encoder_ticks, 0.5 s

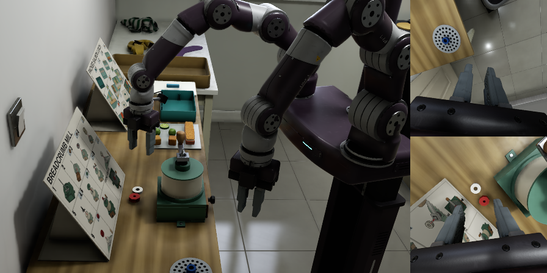R joints 1 46 18 75 0 42 -44, 538 -199 162, -1 0 -100, -69 73 0, 50. L joints 10 8 33 103 0 37 36, 396 248 251, -1 0 -100, -71 70 0, 23. Torso joints 835. Base. Camera 788 969 869, -31 -82 -48, -94 32 7
2062,2573,2249,2899,2046,2523,1543,50,2162,2137,2422,3220,2047,2464,2454,23,835,0,0,2048

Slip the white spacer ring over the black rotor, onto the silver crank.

2064,2720,2258,2801,2043,2460,1320,50,2162,2137,2422,3219,2047,2465,2454,23,835,0,0,2048
